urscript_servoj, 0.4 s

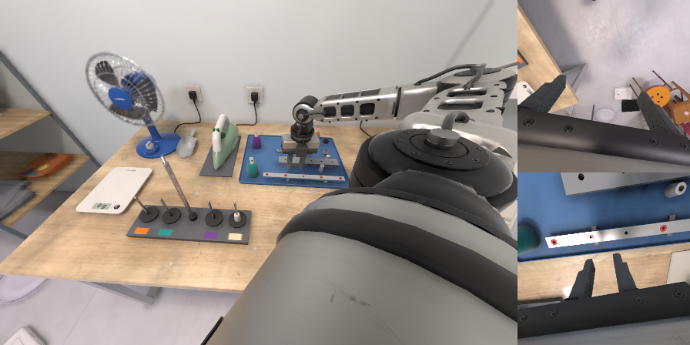R joints 83 103 -102 111 -96 71 58, 277 -498 98, 1 -1 -100, -76 -65 0, 29. L joints -18 128 30 93 126 -94 20, 400 367 396, 0 0 -100, 0 100 0, 110. Torso joints 444. Base. Head -51 45. Camera 91 -63 519, 44 -55 -71, -78 -63 0
servoj([1.4530, 1.7961, -1.7875, 1.9298, -1.6728, 1.2447, 1.0094]) # right
rq_move(187) # right
servoj([-0.3188, 2.2295, 0.5204, 1.6265, 2.2000, -1.6403, 0.3563]) # left
rq_move(0) # left
set_torso([0.444])
set_base([0.000, 0.000, 0.0000])
set_head([-0.8894, 0.7866])

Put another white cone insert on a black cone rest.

servoj([1.4684, 1.8621, -1.8624, 1.6504, -1.5806, 1.1780, 0.7058]) # right
rq_move(180) # right
servoj([-0.3195, 2.2300, 0.5204, 1.6269, 2.1995, -1.6393, 0.3564]) # left
set_base([0.000, 0.000, -0.0001])
